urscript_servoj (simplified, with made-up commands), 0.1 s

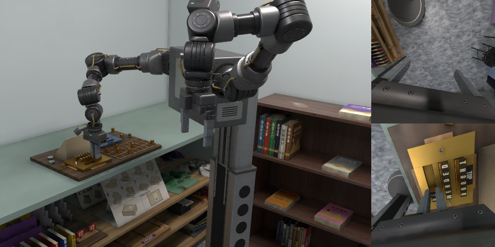R joints 84 46 -113 113 -66 -14 -50, 429 -317 61, 0 0 -100, 43 -90 0, 14. L joints -9 130 13 113 -74 36 126, 383 504 420, 0 0 -100, 0 100 0, 110. Torso joints 839. Base. Camera 888 1362 762, -46 -84 -30, -88 47 4
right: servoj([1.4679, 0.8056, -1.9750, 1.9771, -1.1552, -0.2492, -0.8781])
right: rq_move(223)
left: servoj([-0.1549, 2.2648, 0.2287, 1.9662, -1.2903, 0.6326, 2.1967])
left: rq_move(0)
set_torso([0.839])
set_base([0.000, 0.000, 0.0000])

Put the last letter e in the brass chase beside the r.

right: servoj([1.4555, 0.8089, -1.9779, 1.9730, -1.1455, -0.2605, -0.8870])
right: rq_move(255)
left: servoj([-0.1552, 2.2652, 0.2294, 1.9668, -1.2901, 0.6327, 2.1978])
set_base([0.000, 0.000, 0.0001])
